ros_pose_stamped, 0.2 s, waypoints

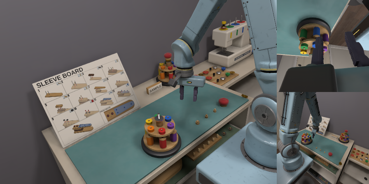R 379 56 166, -9 16 -98, -87 -49 -1, 40. Camera -135 595 645, 72 -47 -51, -60 -79 -12
pose: {position: {x: 0.3790, y: 0.0564, z: 0.1662}, orientation: {x: -0.861, y: 0.501, z: 0.077, w: 0.048}}
gripper: {position: 0.0396}

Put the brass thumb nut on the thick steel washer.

pose: {position: {x: 0.3752, y: 0.0061, z: 0.1518}, orientation: {x: -0.845, y: 0.519, z: 0.107, w: 0.067}}
